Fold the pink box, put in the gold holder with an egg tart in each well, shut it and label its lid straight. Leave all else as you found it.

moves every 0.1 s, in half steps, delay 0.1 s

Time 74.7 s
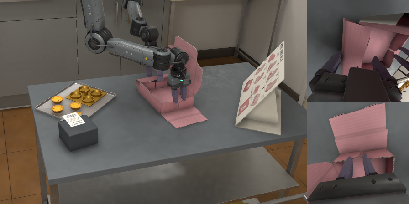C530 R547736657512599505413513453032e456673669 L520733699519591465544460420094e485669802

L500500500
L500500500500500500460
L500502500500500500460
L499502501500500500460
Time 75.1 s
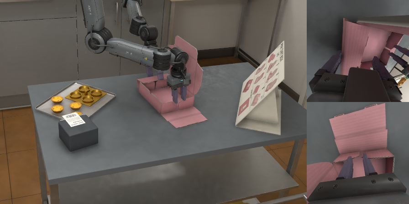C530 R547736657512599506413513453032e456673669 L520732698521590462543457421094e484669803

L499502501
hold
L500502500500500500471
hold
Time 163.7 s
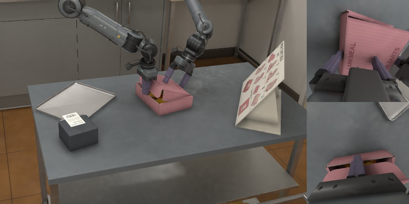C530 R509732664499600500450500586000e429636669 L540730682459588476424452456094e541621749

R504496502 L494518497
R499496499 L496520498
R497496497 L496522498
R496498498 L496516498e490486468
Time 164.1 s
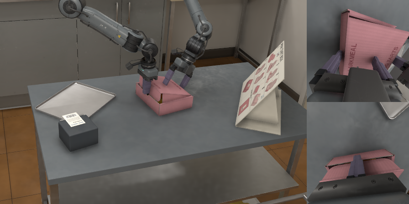C530 R509732664499600500450500586000e429636669 L540732681459588476424453455094e541619744

R496500498 L492512500e492498488
hold
L493506501500500500500
hold
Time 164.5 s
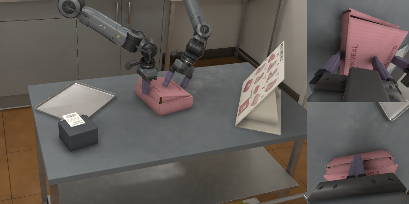C530 R509732663500600500450500586000e428636669 L540734681460588476424453455094e540617739

hold
R489492494
R478484488 L493506501
R470480485 L493510498
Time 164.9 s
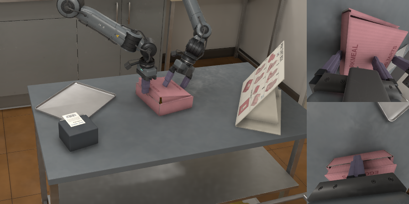C530 R507731662500600500450500586000e427636669 L540734681460588476424453455094e540617739

R468480483 L492514500e491514514
R467480482 L496514501e489514515
R467478482 L497514503
R470480482 L499514501
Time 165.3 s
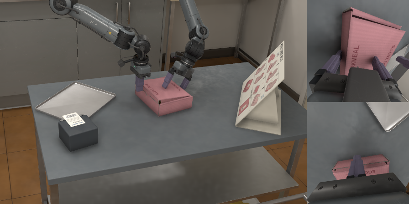C530 R500726659500600500450500586000e420634670 L539736681459588476424453455094e539618740

R471482483 L497514503
R482488489 L497512503
R494496497 L497512503
L497510503
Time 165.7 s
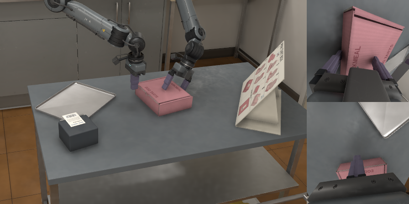C530 R496723656500600500450500586000e415632672 L539738681459588476424453455094e537619741

R499502501500500500500
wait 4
R497500500
hold
hold
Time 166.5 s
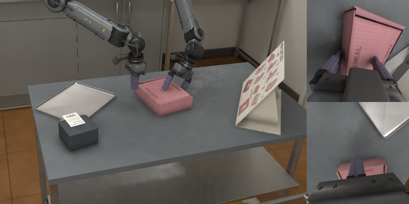C530 R496723656500600500450500586000e415632672 L539739681459588476424453455094e536620741

hold
R496490498 L506486503e495518524
R492478497 L505468506e488534549
R493474498 L503458506501500499500e480538561
R493474495 L501454504506500489500e470538565
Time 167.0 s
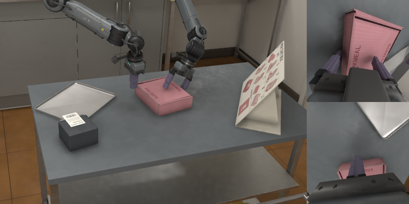C530 R495720655500600500450500586000e413632674 L540735681460589476424453455094e535624746

R490474495 L503452503514500479493
R494482497 L500452503515500475500
L507452505515500472500
L518458511517500471500
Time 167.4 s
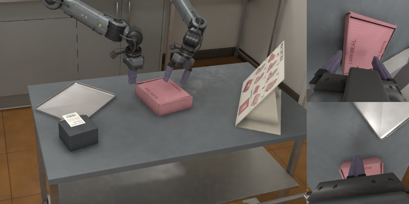C530 R493715655500600500450500586000e411631676 L540725682472595484418468452094e528631759

L528464515517500471493
L533472518517500474500
L533478518515500475493
L521486511509500483500
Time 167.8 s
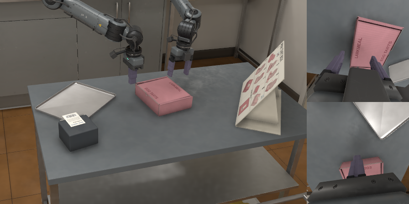C530 R493715655500600500450500586000e411631676 L546717685493600496414492449081e527632764

L507494505503500494493
hold
L500500500500500500493
hold
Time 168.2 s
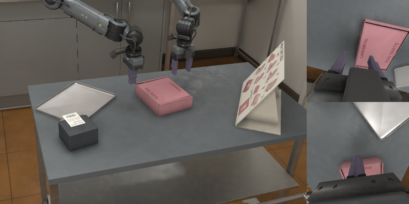C530 R493715655500600500450500586000e412631676 L548715687500600500414500449067e528632766

L500502500500500500493
hold
L500500500500500500493
hold
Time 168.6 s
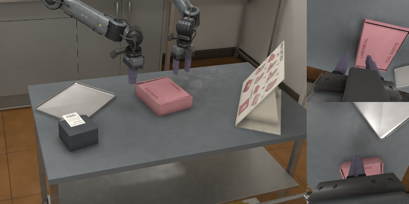C530 R493715654500600500450500586000e411631676 L548715687500600500414500449053e528632766

L500500500500500500493
hold
L500500500500500500493 B495495500
B485484500
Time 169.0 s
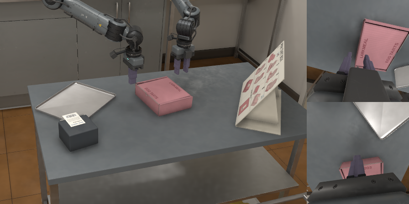C530 R493715654500600500450500586000e411631676 L548715687500600500414500449039e528632766

L493502498500500500493 B476473500
B472469500
L499500499500500500493 B474472500
L504498502 B482481501
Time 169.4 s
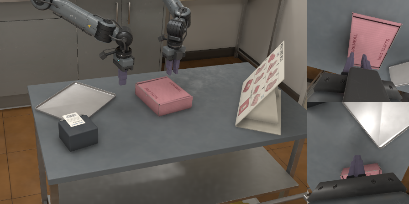C530 R480715650500600500450500586000e399631672 L535715682500600500414500449025e515632761

L504498502500500500493
hold
L507500502500500500496
hold
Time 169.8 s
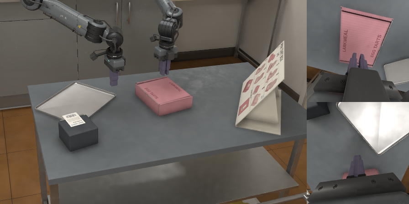C530 R475715648500600500449500586000e393631670 L529715681501600500414501449011e509632759

L496500498500500500497
L500500500500500500500
L501500501
hold
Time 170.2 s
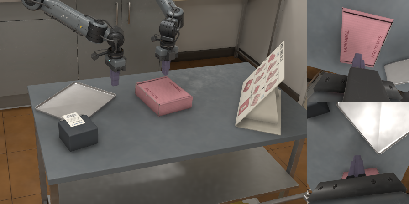C530 R475715648500600500449500586000e393631670 L530715681500600500414500449000e509632759

hold
R474504489488500492526
R446508482474500483500
R426510478468498480500
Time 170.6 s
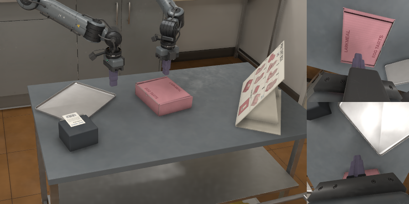C530 R471716647504600493450508586000e389629665 L530715681500600500414501449000e509632759

R427512480468498480500e452436376
R430512480468498480500e472454422
R426512478468500480500
R425510474465500480500
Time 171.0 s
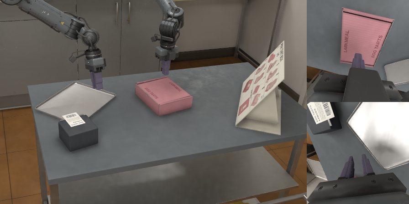C530 R456718642519594470452535580026e376616639 L530715681500600500414500449000e509633759

R429510473465500480500
R435510470465500480500
R436512466465500480500
R444514457465500480500
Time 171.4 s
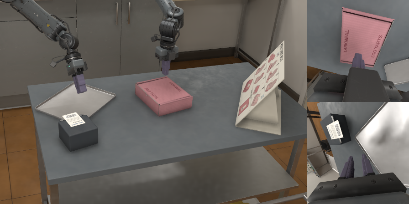C530 R440721636532579448459561568026e372614641 L530715681500600500414500449000e509633759

R454518447467498479500
R469520436467498479500
R477518434468500480500
R486516440478500488500
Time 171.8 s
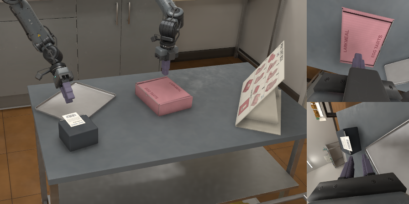C530 R431725624544558431469582549026e374618650 L530715681500600500414500449000e509633759

R488514446489500494500
R492508464
R496504490
hold
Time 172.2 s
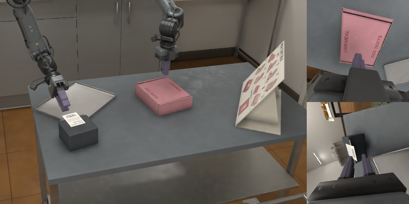C530 R429727614547550427473587542026e379622653 L530715680500600500414500449000e509633759

hold
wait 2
R501500499
R503500500
hold
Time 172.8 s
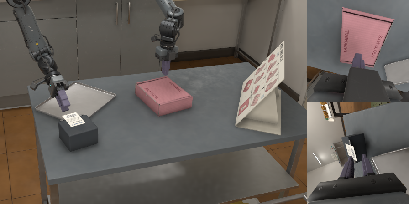C530 R429727614547550427473587542026e379622653 L530715681500600500414500449000e509633759

hold
hold
R506502483
R511504468
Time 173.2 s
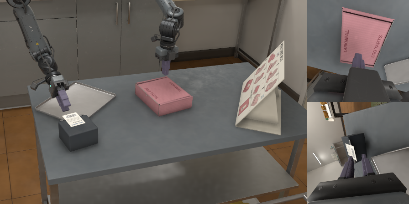C530 R429727614547550427473586543026e379622653 L530715681500600500414500449000e509633759

R517502460500498500500
R520500465
R518498470
R517498474
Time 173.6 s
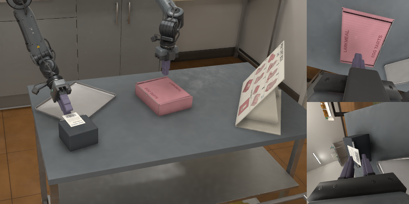C530 R433728606547550427473587542026e381622649 L530715681500600500414500449000e509633759

R511500485
hold
hold
R500500500499500501474
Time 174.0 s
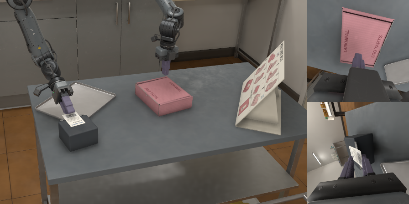C530 R435728604547550428473586542026e381622647 L530715681500600500414500449000e509633759

hold
R500500500500500500500
hold
hold
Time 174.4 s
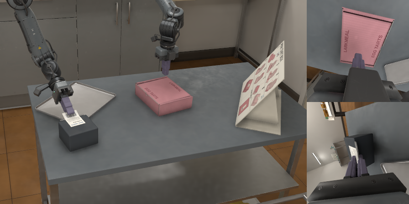C530 R435727603547550427473587542001e381622647 L530715681500600500414500449000e509633759

hold
hold
hold
R501492499 L525500507
R502482496 L549500515
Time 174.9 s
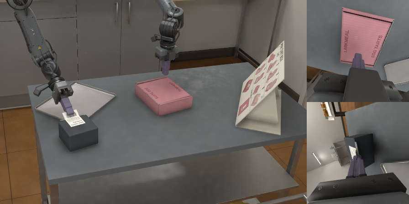C530 R435727603547550427473587542000e381622647 L530715681500600500414500449000e509633759

R506468492e484478471 L566500518
R508458488 L567500520
R509452483 L562500517
R512448489500498500500 L546500515500502500500
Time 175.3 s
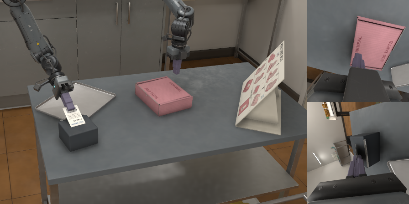C530 R436720601547550427473586542000e378618641 L544715685500600500414500449000e514631759

R522446504500490500500 L522500507
R536450521500482500500 L507500502500500500500
R552468542500472500500
R567488552499464499500
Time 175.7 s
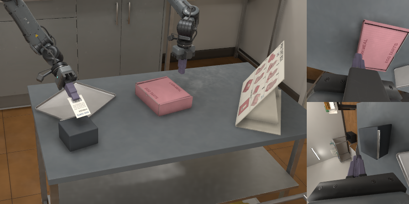C530 R442709604553551432468586539000e373610633 L549715686500600500414500450000e517629759

R575498558500462497500
R575500558501462499500
R574498557500462500500
R574500557500462500500
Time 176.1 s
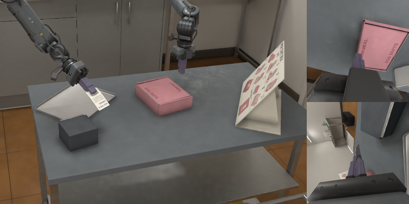C530 R459708617571550450459586529000e376610630 L549715686500600500414500450000e517629759

R575500558500462500500
R575500558500462500500
R572500558500462500500e537506472
R572500558501462499500
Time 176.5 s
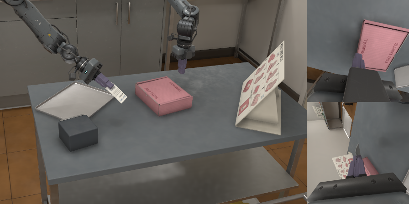C530 R475708630582550472452587515000e381612626 L549715686500600500414500450000e517629759

R574500557500460500500
R575500558501460501500
R574500557501462501500
R574500557500462500500
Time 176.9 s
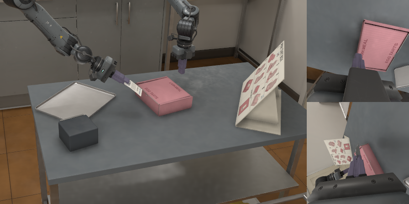C530 R492708642586550497450586501000e390614620 L549715686500600500414500450000e517629759

R574500560500462500500
R574502557501462501500
R575508556501462501500
R576514553500462500500
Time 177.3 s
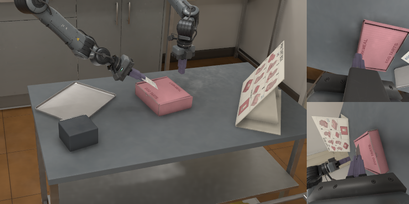C530 R508708655584550522451586487000e402617617 L549715686500600500414500450000e517629759

R574522551500464500500
R572530546500468500500
R561530537501480501500
R547526528
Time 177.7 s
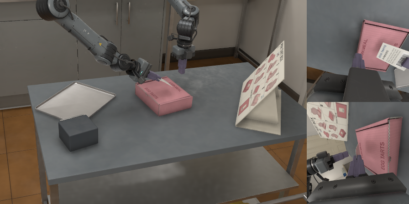C530 R524714666576550542457587475000e420622619 L549715686500600500414500450000e517629759

R523518517
hold
hold
hold
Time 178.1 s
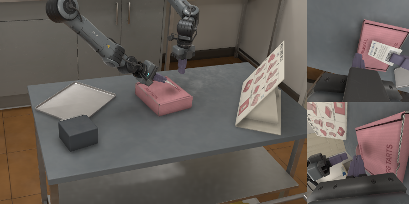C530 R529717669575550543456586475000e428625623 L549715686500600500414500450000e517629759

R500516500500498500500
R500532497499496499500
R499532499
R497524500
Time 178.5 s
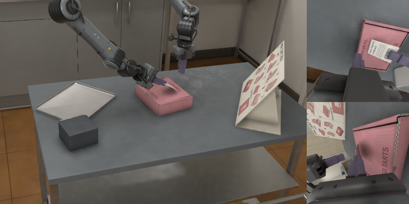C530 R529721668574550545457587474000e430626625 L549715686500600500414500450000e517629759

R494522497
R492520494 L497502497
R490520495 L488514484
R492520497 L475528466
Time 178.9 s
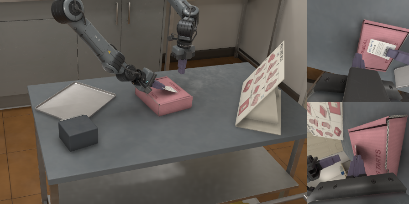C530 R528726668574550544457587474000e432628628 L548716686500600500414500450000e517629759

R496516496 L465538456
R499512496 L464542455
R499506499 L469538466
L475534479
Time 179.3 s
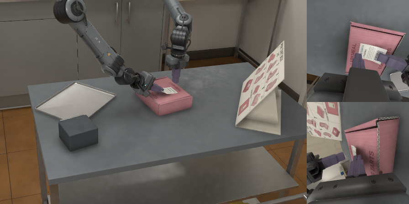C530 R527729667574550544457587474000e433629630 L541724676500600500414500450000e517627750

L486534491
L496532496
L500524500
L500514500
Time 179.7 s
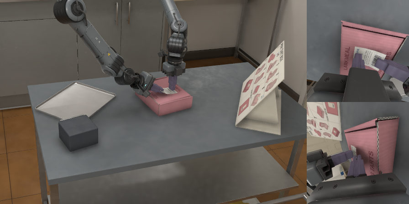C530 R527729667574550544457587474000e433629630 L539732675500600500414500450000e515625743

L500510500
L500506500
L500508500
hold
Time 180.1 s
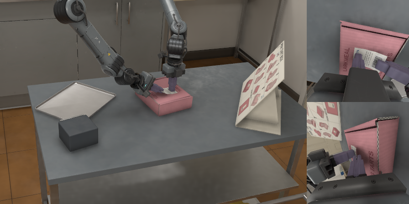C530 R527729667574550545457587474000e433629630 L539733675500600500414500450000e515624741

R500500500500500500500
hold
R500500500500500500513
R500498500
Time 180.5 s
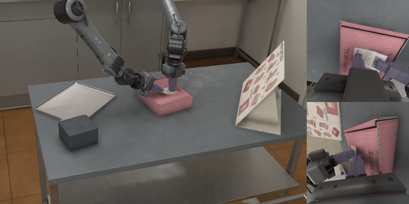C530 R527729667574550545457587474000e433629630 L539733675500600500414500450000e515624741

R500496500
hold
R494498497
R479490486
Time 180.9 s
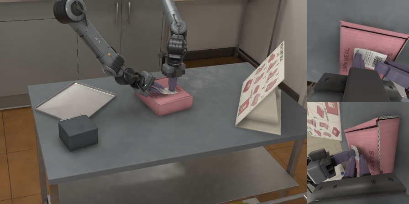C530 R526729667574550545457587474013e433629630 L539733675500600500414500450000e515624741

R460482474
R444474462
R437468460 L499504501500498500520
R437464460 L492490497
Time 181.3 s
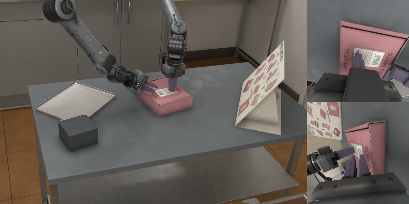C530 R517724661574550544457586474013e425626624 L539733675500600500414500450000e515624741

R442464466 L483476491
R453470472 L468480483
R465480480 L459492476
R481490488 L457498474
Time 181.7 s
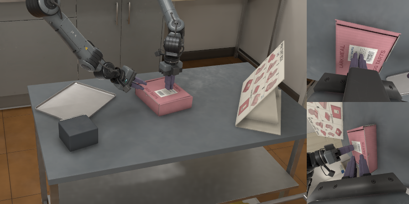C530 R505717654574550544457586474013e413618614 L533729672500600500414500449013e514626743

L467502482
L482510489
R501500501 L494516497
L500516500
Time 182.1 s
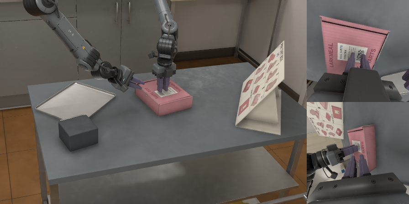C530 R504716653574550545457587474013e411616613 L528731668500600500414500449020e510625739

L501514501
L501510501
L499506499
L499506499
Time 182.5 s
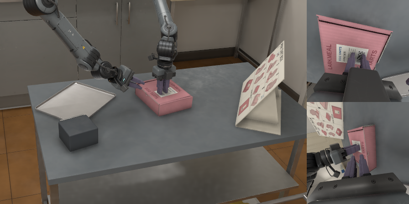C530 R504716653574550545457587474013e411616613 L528733668500600500414500449020e510624737

hold
hold
hold
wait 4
R475488499500500500540 L501476507499500501540
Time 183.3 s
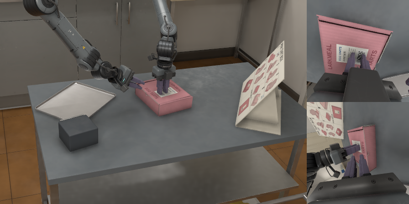C530 R504716654574550545457587474013e411616613 L528733668501600501414501449020e510624736

R452474501500500500540 L503448521
R433466504500500500540 L505438550
R428462507500500500540 L511438571e496534599
R426464505500500500540 L515442584
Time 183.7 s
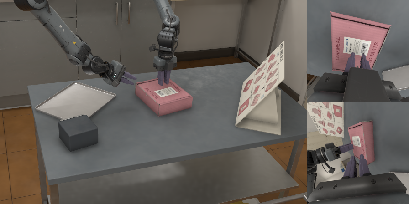C530 R493711654574550544457586474021e404611610 L528722675500600500414500449024e510630750

R432466506501500499531 L515446587
R442470505e472464482 L515450587
R457478504e482472486 L516454583
R479488500 L514460569
